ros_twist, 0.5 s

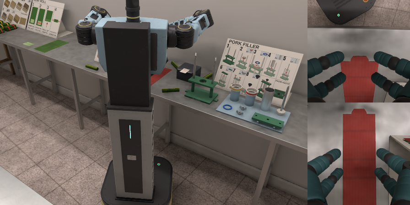R 411 -79 862, -41 22 -89, 46 89 0, 54, tips 19 -35 131, 19 35 131, -19 35 131, -19 -35 131. L 273 -7 825, 0 0 -100, 47 88 0, 38, tips 19 28 112, 19 -27 111, -19 -27 111, -19 27 112. Base. Camera -1206 -218 1639, 83 8 -55, 10 -100 0

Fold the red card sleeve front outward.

right_twist: {linear: {x: 0.022, y: -0.011, z: -0.092}, angular: {x: -0.02, y: -0.04, z: -0.02}}
right_gripper: {position: 0.055}
right_thumb: {thumb_x: 0.000, thumb_y: 0.000, thumb_z: 0.000}
right_index: {index_x: 0.000, index_y: 0.000, index_z: 0.000}
right_middle: {middle_x: 0.000, middle_y: 0.000, middle_z: 0.000}
right_ring: {ring_x: 0.000, ring_y: 0.000, ring_z: 0.000}
left_twist: {linear: {x: 0.000, y: 0.000, z: -0.065}, angular: {x: 0.00, y: 0.00, z: 0.00}}
left_gripper: {position: 0.039}
left_thumb: {thumb_x: 0.000, thumb_y: 0.000, thumb_z: 0.000}
left_index: {index_x: 0.000, index_y: 0.000, index_z: 0.000}
left_middle: {middle_x: 0.000, middle_y: 0.000, middle_z: 0.000}
left_ring: {ring_x: 0.000, ring_y: 0.000, ring_z: 0.000}
cmd_vel: {linear: {x: 0.000, y: 0.000}, angular: {z: 0.000}}
